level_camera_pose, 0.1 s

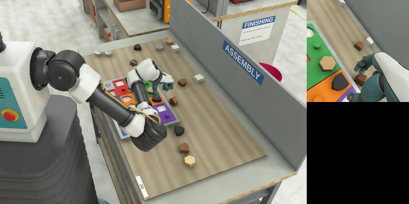R 36 933 1075, 0 100 0, 66 0 75, 51, tips 15 14 124, 24 79 126, 7 80 126, -10 40 66, -21 39 60. Base. Camera 1021, 0 68 73, 100 0 0
R509733519500600500566500575051t500500500i500500500m500500500r500500500l500500500 B500500500

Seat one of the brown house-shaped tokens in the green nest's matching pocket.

R510734519500600500567500574046t500504500i500497500m500497500
